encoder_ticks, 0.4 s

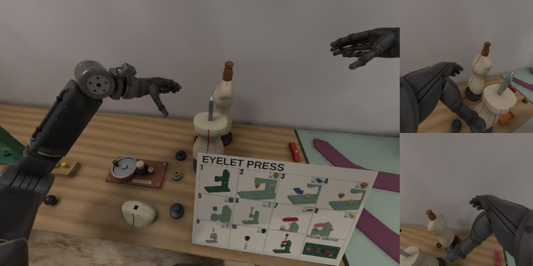R joints 96 73 -70 92 113 -56 45, 562 -299 443, 11 80 -59, 99 -14 0, 81, tips 13 -22 96, 18 101 97, 4 102 98, -11 102 95, -24 98 78. L joints 48 44 -27 112 74 -69 56, 532 114 313, -7 -74 -67, -99 11 -2, 81, tips 13 23 96, 18 -102 97, 4 -102 98, -10 -103 94, -23 -98 78. Torso joints 699. Base. Camera 133 6 600, 69 5 -73, 8 -100 0
3136,2874,1254,3091,3333,1407,2565,81,13,-22,96,18,101,97,4,102,98,-11,102,95,-24,98,78,2592,2546,1743,3328,2894,1266,2682,81,13,23,96,18,-102,97,4,-102,98,-10,-103,94,-23,-98,78,699,0,0,2048

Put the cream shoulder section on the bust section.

3136,2875,1255,3092,3333,1406,2566,81,13,-22,96,18,102,97,4,102,98,-11,102,95,-24,99,78,2413,2647,1841,3288,3032,1348,2474,81,13,23,96,18,-102,96,4,-102,98,-11,-103,94,-24,-99,77,699,0,0,2048
